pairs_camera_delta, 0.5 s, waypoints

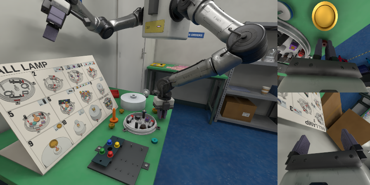R -305 -223 458, -7 94 -33, 66 -21 -72, 94. L 122 122 699, -7 93 36, 98 0 19, 13. Base. Camera 380, 7 -93 -36

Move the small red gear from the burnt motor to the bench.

R: position x=+0 y=+0 z=+0 | L: position x=-1 y=+7 z=+2 grip=+15 | base forward=+0 left=+0 turn_left=+0.0
